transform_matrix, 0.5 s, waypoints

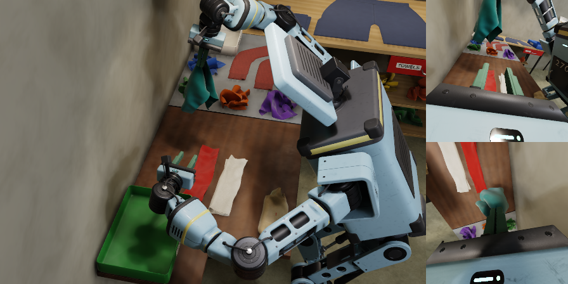R 565 -108 414, 19 0 -98, 98 0 19, 2. L 550 147 219, -14 -99 -10, -99 14 0, 36. Base. Camera 260 1348 1387, 13 -74 -67, -98 -20 3
right matrix: -0.003 0.981 0.194 0.565 1.000 0.003 0.000 -0.108 -0.001 0.194 -0.981 0.414; gripper: 0.002
left matrix: -0.017 -0.991 -0.136 0.550 -0.098 0.137 -0.986 0.147 0.995 -0.003 -0.100 0.219; gripper: 0.036
base: 0.000 0.000 0.000

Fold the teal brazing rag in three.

right matrix: -0.002 0.973 0.232 0.539 1.000 0.002 0.003 -0.045 0.002 0.232 -0.973 0.434; gripper: 0.000
